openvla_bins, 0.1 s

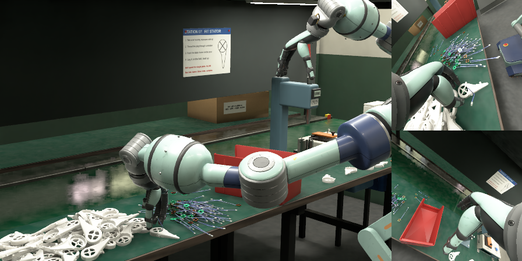R 295 -167 1653, 0 98 20, -68 -15 72, 96, tips 15 -12 123, 21 106 124, 4 106 125, -13 107 122. L -105 229 1402, -9 99 13, -33 9 -94, 34, tips 15 -23 125, 23 -71 125, 6 -72 125, -10 -40 66. Camera 539, 0 -98 -20

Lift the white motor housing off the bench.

128 128 128 128 128 128 255 128 128 128 128 128 128 128 128 128 128 128 128 129 129 128 131 129 124 125 128 128 128 128 128 128 128 128 128 128 128 128
